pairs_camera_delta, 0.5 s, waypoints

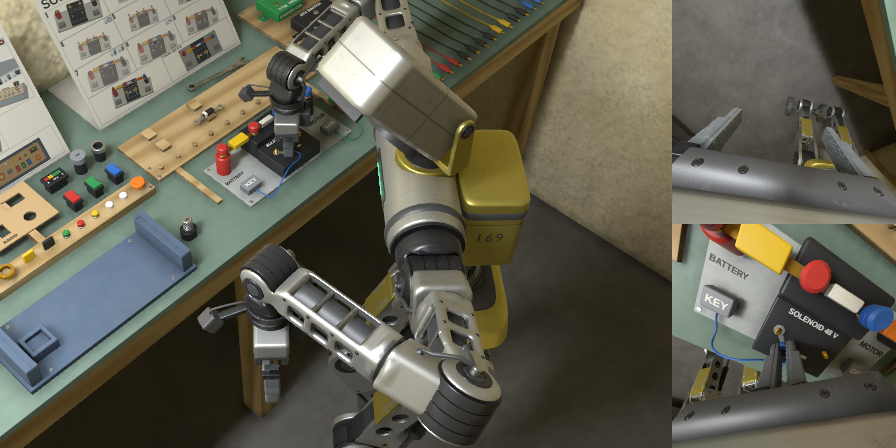R -98 -157 1912, -2 65 76, 1 -76 65, 8. L -93 198 1350, -4 64 76, -5 -77 64, 110. Base. Camera 2279, 4 -64 -76

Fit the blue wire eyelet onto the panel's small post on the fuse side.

R: position x=-4 y=+10 z=-8 rotation rx=-1.2 ry=+19.5 rz=+23.1 grip=-8 | L: position x=+0 y=+0 z=+0
